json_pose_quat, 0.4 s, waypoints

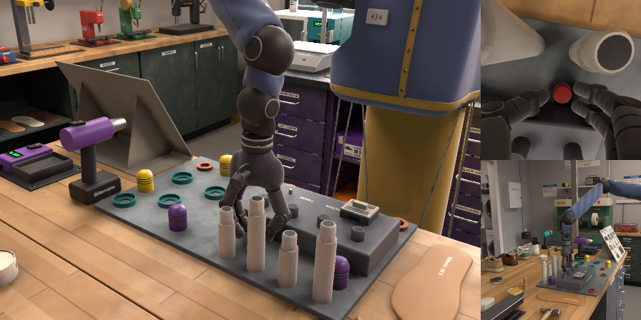R 792 -3 924, 0 -1 -100, 9 -100 1, 34, tips 0 -29 176, 15 28 178, -15 28 178. Base. Camera 1459 473 1428, -73 -56 -39, -61 79 0
{"arm": {"position": [0.792, -0.003, 0.924], "rotation": [0.004, 0.999, 0.047, 0.000], "gripper": 0.034, "thumb": [0.000, -0.029, 0.176], "index": [0.015, 0.028, 0.178], "middle": [-0.015, 0.028, 0.178]}, "base": [0.000, 0.000, 0.000]}

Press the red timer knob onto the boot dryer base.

{"arm": {"position": [0.791, -0.002, 0.918], "rotation": [0.000, 0.999, 0.046, -0.002], "gripper": 0.033, "thumb": [0.000, -0.028, 0.176], "index": [0.015, 0.026, 0.178], "middle": [-0.015, 0.026, 0.178]}, "base": [0.000, 0.000, 0.001]}
